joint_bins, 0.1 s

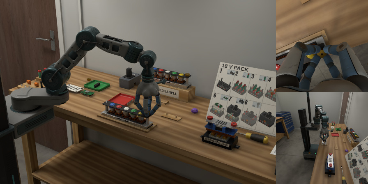R joints 57 11 34 79 0 66 90, 318 -562 91, 0 0 -100, -93 -38 0, 19, tips 0 -19 157, 19 0 157, 0 19 157, -19 0 157. Torso joints 587. Base. Camera -1007 -1400 875, 76 51 -40, 56 -83 0

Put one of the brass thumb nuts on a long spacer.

128 128 128 128 128 128 170 6 128 128 128 129 128 129 128 130 129 127 128 129 128 128 128 128
